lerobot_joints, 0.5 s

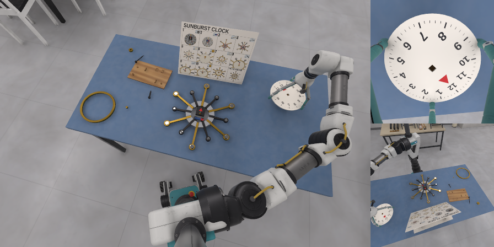R joints 91 77 -74 50 -98 96 127, 503 -713 877, 0 0 -100, 91 42 0, 175, tips 0 -106 192, 90 52 193, -91 53 193. Torso joints 257. Base. Camera 138 -25 1754, 35 -7 -93, -22 -98 -1
{"j1.pos": 90.7, "j2.pos": 77.2, "j3.pos": -74.5, "j4.pos": 50.1, "j5.pos": -97.6, "j6.pos": 96.1, "j7.pos": 127.4, "grip.pos": 100, "thumb_x.pos": 0.0, "thumb_y.pos": -105.7, "thumb_z.pos": 192.4, "index_x.pos": 90.4, "index_y.pos": 52.4, "index_z.pos": 193.5, "middle_x.pos": -91.0, "middle_y.pos": 52.6, "middle_z.pos": 193.3, "t1.pos": 256.7, "forward.pos": 0.0, "left.pos": 0.0, "turn_left.pos": 0.0}

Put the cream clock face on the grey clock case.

{"j1.pos": 88.5, "j2.pos": 80.4, "j3.pos": -73.3, "j4.pos": 67.7, "j5.pos": -94.7, "j6.pos": 96.8, "j7.pos": 91.1, "grip.pos": 100, "thumb_x.pos": 0.0, "thumb_y.pos": -92.4, "thumb_z.pos": 197.1, "index_x.pos": 73.0, "index_y.pos": 42.2, "index_z.pos": 199.8, "middle_x.pos": -71.4, "middle_y.pos": 41.4, "middle_z.pos": 200.6, "t1.pos": 256.7, "forward.pos": 0.1, "left.pos": -0.1, "turn_left.pos": 0.0}
